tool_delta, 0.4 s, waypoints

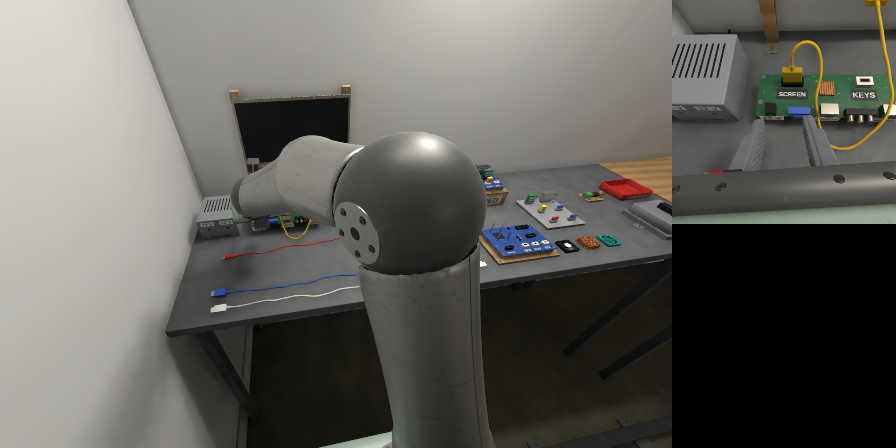R -192 438 558, -19 71 67, 96 -1 28, 38. Base. Head -10 40. Camera 541, 0 64 77, 100 0 0

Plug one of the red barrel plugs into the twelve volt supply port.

R481477492529493467500 B500500500
